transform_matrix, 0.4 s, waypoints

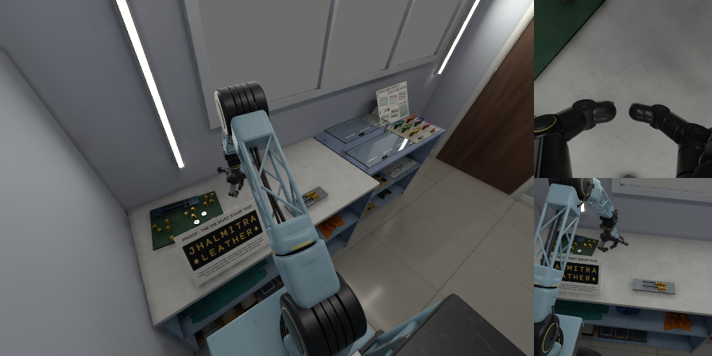R 778 -117 868, -1 -1 -100, 64 -77 0, 15, tips 0 -21 158, 30 124 157, 0 17 160, -30 124 157. Base. Camera 11 160 1730, 62 -37 -69, -52 -86 0
matrix: 0.765 0.644 -0.008 0.778 0.644 -0.765 -0.012 -0.117 -0.014 0.004 -1.000 0.868; gripper: 0.015; thumb: 0.000 -0.021 0.158; index: 0.030 0.124 0.157; middle: 0.000 0.017 0.160; ring: -0.030 0.124 0.157
base: 0.000 0.000 0.000

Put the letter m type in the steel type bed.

matrix: 0.181 0.984 0.001 0.840 0.984 -0.181 -0.002 -0.012 -0.002 0.002 -1.000 0.867; index: 0.030 0.124 0.158; middle: 0.000 0.018 0.160; ring: -0.030 0.124 0.158
